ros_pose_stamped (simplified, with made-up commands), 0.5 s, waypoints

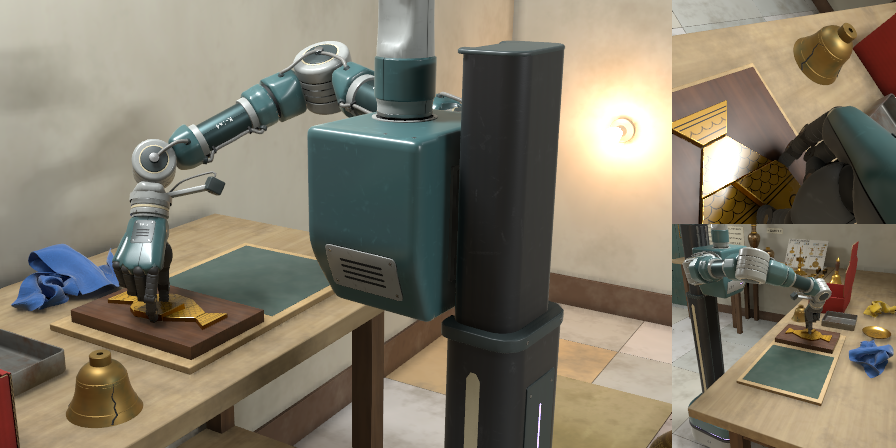R 470 62 51, 6 -12 -99, -53 84 -13, 25, tips 16 18 125, 15 72 126, 7 45 63, -10 43 56, -22 42 51. Base. Camera -559 895 571, 60 -75 -29, -78 -63 -1
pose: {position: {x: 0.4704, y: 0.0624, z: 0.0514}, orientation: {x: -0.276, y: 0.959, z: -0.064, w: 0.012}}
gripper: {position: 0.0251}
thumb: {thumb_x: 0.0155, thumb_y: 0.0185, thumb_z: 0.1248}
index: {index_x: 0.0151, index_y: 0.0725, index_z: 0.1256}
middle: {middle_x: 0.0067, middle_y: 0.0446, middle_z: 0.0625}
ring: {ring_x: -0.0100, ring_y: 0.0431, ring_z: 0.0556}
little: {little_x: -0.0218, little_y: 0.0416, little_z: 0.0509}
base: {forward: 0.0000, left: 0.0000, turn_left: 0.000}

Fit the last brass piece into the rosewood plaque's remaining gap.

pose: {position: {x: 0.4704, y: 0.0618, z: 0.0519}, orientation: {x: -0.276, y: 0.959, z: -0.064, w: 0.012}}
gripper: {position: 0.0283}
thumb: {thumb_x: 0.0156, thumb_y: 0.0161, thumb_z: 0.1248}
index: {index_x: 0.0151, index_y: 0.0767, index_z: 0.1255}
middle: {middle_x: 0.0067, middle_y: 0.0435, middle_z: 0.0708}
ring: {ring_x: -0.0100, ring_y: 0.0414, ring_z: 0.0613}
little: {little_x: -0.0213, little_y: 0.0395, little_z: 0.0545}
